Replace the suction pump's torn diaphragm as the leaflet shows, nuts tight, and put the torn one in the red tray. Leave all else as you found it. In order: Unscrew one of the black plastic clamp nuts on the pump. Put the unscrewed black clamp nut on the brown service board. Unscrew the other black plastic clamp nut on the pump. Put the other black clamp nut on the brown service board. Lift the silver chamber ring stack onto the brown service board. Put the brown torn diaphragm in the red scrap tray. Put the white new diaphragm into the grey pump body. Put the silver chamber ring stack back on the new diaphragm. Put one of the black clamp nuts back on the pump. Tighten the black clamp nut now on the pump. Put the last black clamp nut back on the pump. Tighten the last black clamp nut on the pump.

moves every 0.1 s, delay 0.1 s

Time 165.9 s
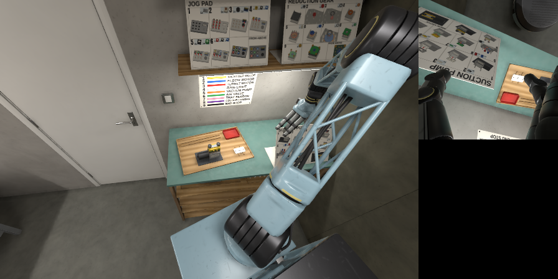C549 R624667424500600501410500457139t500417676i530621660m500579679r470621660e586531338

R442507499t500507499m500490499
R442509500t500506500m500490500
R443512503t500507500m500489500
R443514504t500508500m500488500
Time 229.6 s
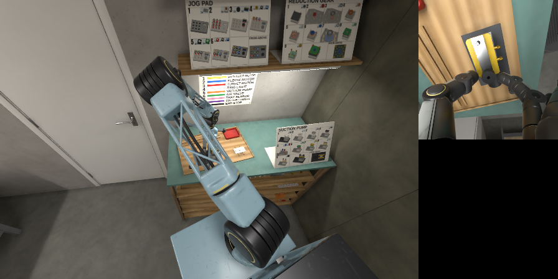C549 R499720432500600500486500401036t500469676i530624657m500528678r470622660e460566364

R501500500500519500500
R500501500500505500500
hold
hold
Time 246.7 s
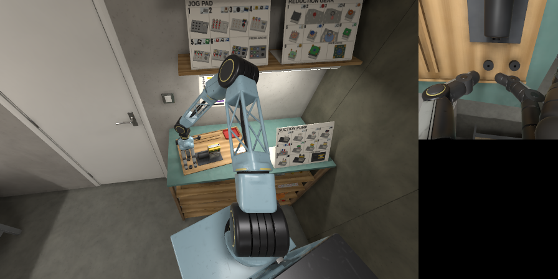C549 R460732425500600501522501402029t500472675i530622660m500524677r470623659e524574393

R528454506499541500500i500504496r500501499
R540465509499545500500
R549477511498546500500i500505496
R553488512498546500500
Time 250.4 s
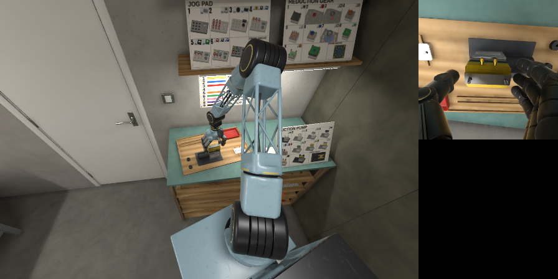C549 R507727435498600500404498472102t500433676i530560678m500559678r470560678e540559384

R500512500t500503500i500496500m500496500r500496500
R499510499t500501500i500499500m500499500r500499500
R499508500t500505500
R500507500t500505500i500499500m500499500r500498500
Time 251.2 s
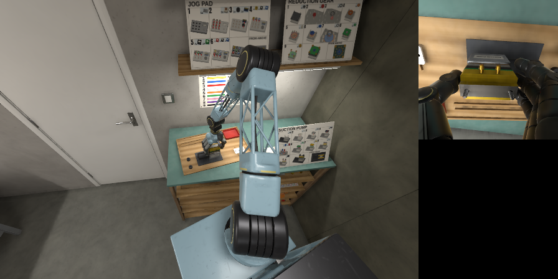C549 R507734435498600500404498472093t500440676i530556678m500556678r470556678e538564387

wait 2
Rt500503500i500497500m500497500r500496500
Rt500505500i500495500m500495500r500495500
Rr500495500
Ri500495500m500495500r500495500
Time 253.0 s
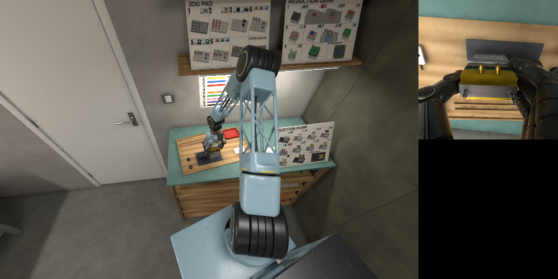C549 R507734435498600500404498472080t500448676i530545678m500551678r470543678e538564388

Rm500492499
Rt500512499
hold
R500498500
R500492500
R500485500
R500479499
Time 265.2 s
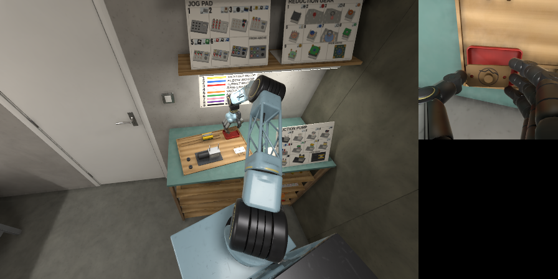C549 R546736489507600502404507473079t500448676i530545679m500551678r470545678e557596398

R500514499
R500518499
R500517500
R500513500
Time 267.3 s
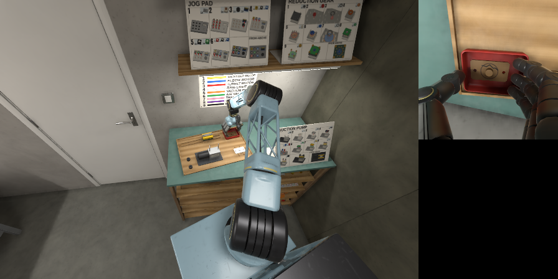C549 R546745489507600502404507473087t500444676i530553679m500554678r470553678e556602399

R504470485500500501500
R508469470499500502500e520458483
R512478455499500503500
R515491445498500503500
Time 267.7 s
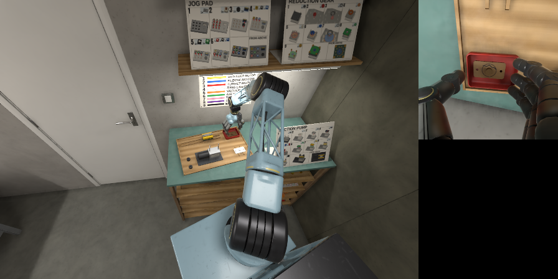C549 R548734484506600502404506472087t500444676i530553679m500554678r470553678e560590395

R515500440498500503500
R515502441498500503500
R515505443498500503500
R514510449498500503500
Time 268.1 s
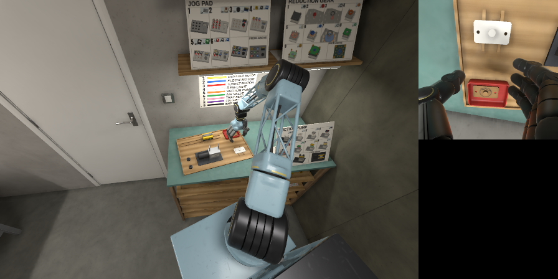C549 R553732461502600501404502472087t500444676i530553679m500554678r470553678e568575387

R509517465
R504519482499500502500
R501514494
hold
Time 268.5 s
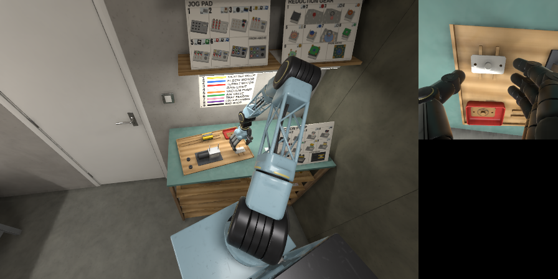C549 R557738446499600500404499472087t500444676i530553679m500554678r470553678e573573384

hold
hold
hold
R500507500t500497500i500504499m500503500r500504500
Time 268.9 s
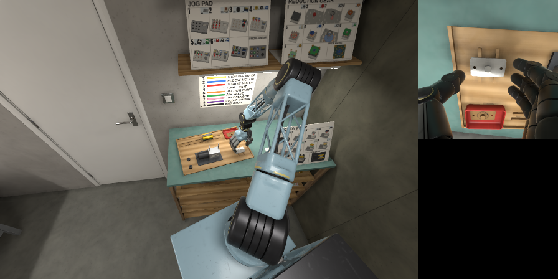C549 R557740446498600500404498472087t500444676i530553679m500554678r470553678e574574384

R500514499
R500521499
R501522500i500501500
R501519500
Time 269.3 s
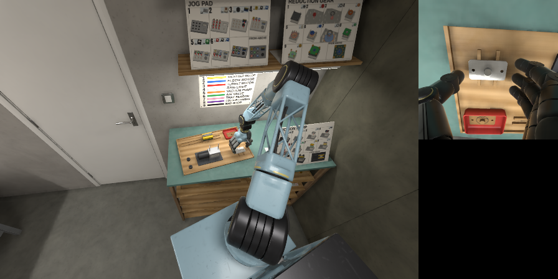C549 R557744446498600500404498472091t500442676i530557678m500556678r470556678e574577386

R500512501
R499505500
hold
hold
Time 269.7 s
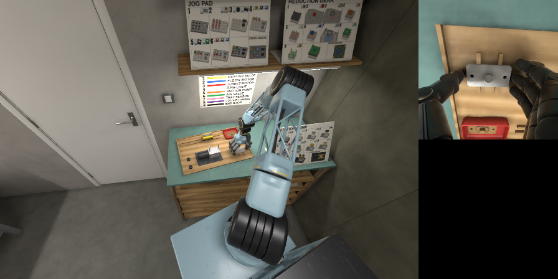C549 R557750446498600500404498472092t500441676i530557678m500557678r470557678e573582388

hold
R500500500t500502500i500498500m500499500r500499500
Rt500505500i500495500m500495500r500495500
Ri500495500
Rt500505500i500495500m500495500r500495500
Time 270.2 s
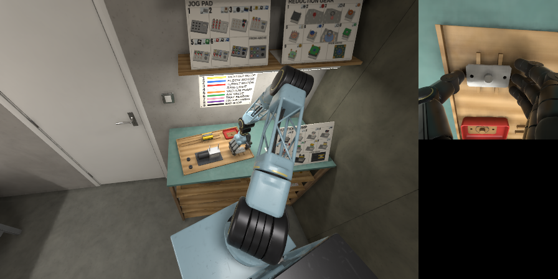C549 R557750446498600500404498472087t500444676i530554678m500554678r470554678e573582388

Rt500505500i500495500m500495500r500495500
Rt500505500i500495500m500495500r500495500
Rt500499500i500495500m500500499r500495500
Rt500499500i500495500r500495500
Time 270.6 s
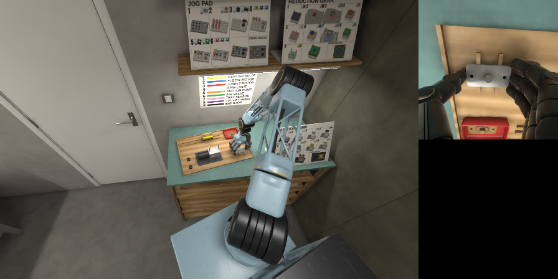C549 R557750446498600500404498472081t500447676i530549678m500551678r470549678e573582388

Ri500495500r500495500
Ri500495500r500495500
Ri500499500m500500501r500495500
Rm500499501r500499500
Rt500504500i500499500m500498501
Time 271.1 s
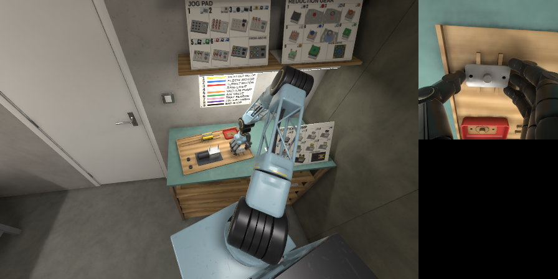C549 R557750446498600500404498472083t500445676i530544678m500552677r470544678e573582388

Rt500508500i500497500m500496500r500498500
hold
Ri500496500m500496500
Rr500496499
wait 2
R500493500
R500483500
R500470500
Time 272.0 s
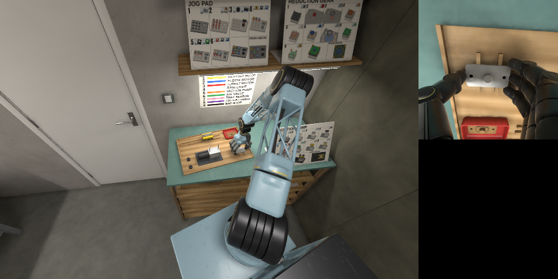C549 R557749446498600500404498472080t500447676i530544678m500550678r470543678e573581388

R500460500
R498451500
R494447498
R484448497
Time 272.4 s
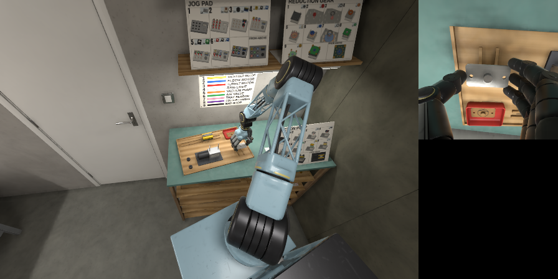C549 R557735445499600500404499472080t500447676i530544678m500550678r470543678e574570382

R474454494
R461465492
R452476490
R446488488
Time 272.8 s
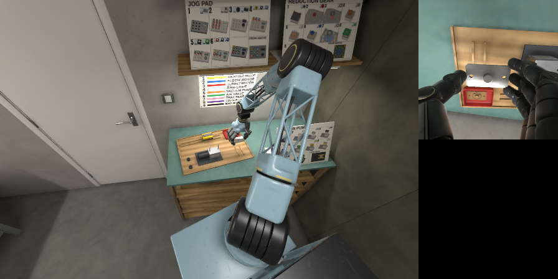C549 R547716444498600501404499472080t500447676i530544678m500550678r470543678e568555375

R445495488
R445500488
R446500488
R449503489e470499506
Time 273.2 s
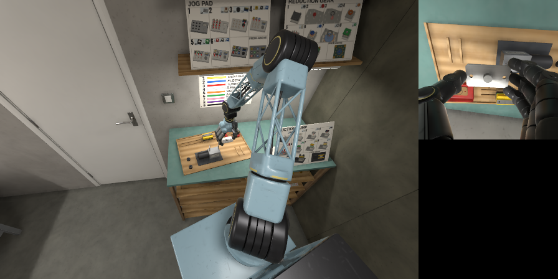C549 R526713439499600500404499472080t500447676i530544678m500550678r470543678e554551376

R456506490e474502506
R471511493e481507508
R485514496e488509508
R495510499e496507506
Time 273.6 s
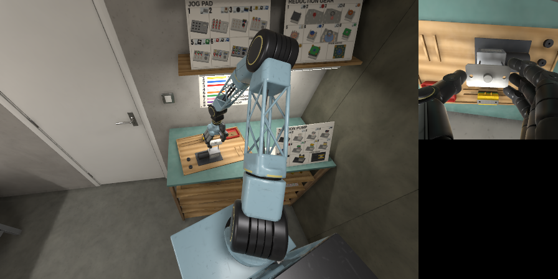C549 R508715435499600500404499472080t500447676i530544678m500550678r470543678e543551378

Re499503502
R500500500
hold
hold
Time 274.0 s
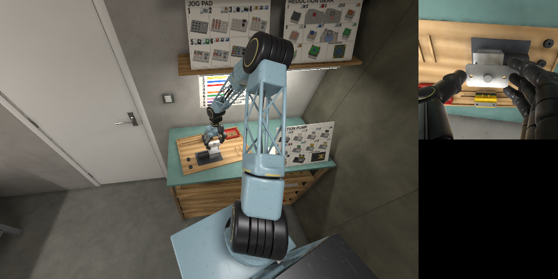C549 R507718435498600500404498472080t500447676i530544678m500550678r470543678e542553380

R500501500
R499503500
R499503500
R499503500
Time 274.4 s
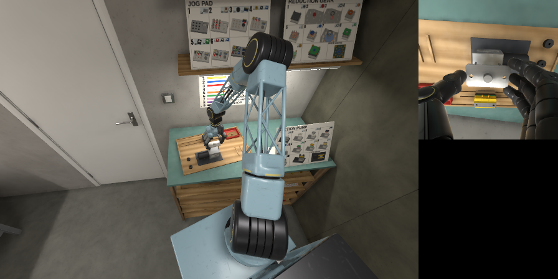C549 R507718435498600500404498472080t500447676i530544678m500550678r470543678e542553380

hold
R500501499
R500501500
R500502500
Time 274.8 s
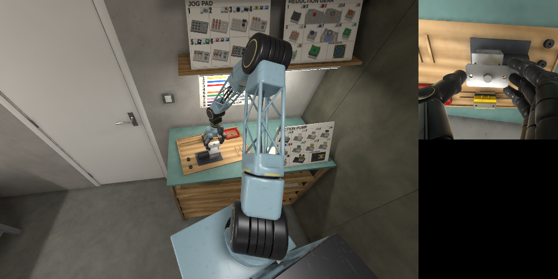C549 R506719435498600500404498472080t500447676i530544678m500550678r470543678e541554381

R500502500
hold
R500501500
R501502500
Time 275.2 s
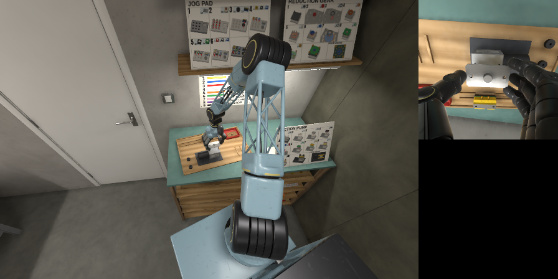C549 R506720435498600500404498472080t500447676i530544678m500550678r470543678e541554381

hold
R500501500
hold
hold
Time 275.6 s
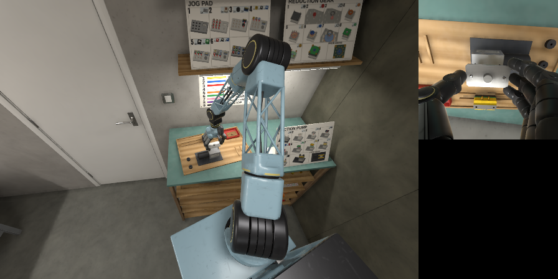C549 R506721435498600500404498472080t500447676i530544678m500550678r470543678e541555381

hold
R500506500
R500513500
R500519500
R500520500
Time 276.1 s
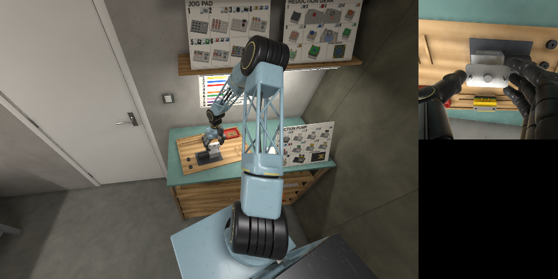C549 R506723435498600500404498472080t500447676i530544678m500550678r470543678e540556383

R500520499
R500519500
R500516500
R500511500
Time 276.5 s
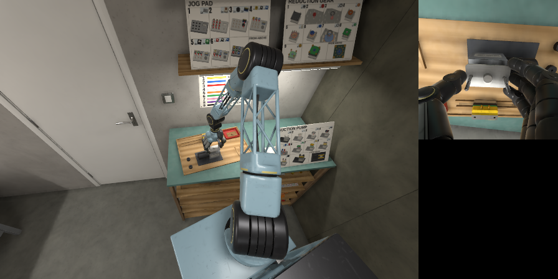C549 R506731435498600500404498472080t500447676i530544678m500550678r470543678e539562386

hold
hold
hold
R500500500
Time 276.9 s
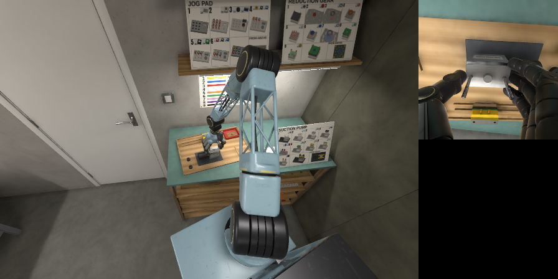C549 R506734435498600500404498472080t500447676i530544678m500550678r470543678e538564388

hold
Rt500503500i500498500m500498500r500499500
Rt500499500i500499500m500499500r500499500
Ri500501500m500501500r500501500
hold
Rt500499500i500502500m500502500r500502500
Ri500502500m500502500r500502500
Rt500495500i500506500m500505500r500506500
Rt500493500i500511500m500507500r500511500
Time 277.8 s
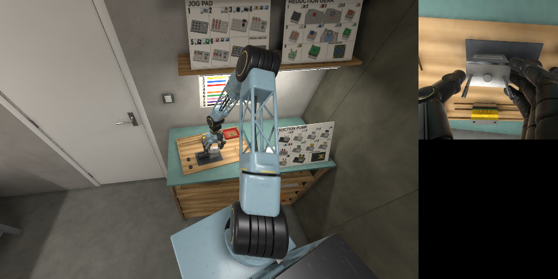C549 R506734435498600500404498472084t500445676i530546678m500552678r470545678e538564388

Rt500495500i500510500m500505500r500511500
Rt500498500m500502500
Rt500501500
hold
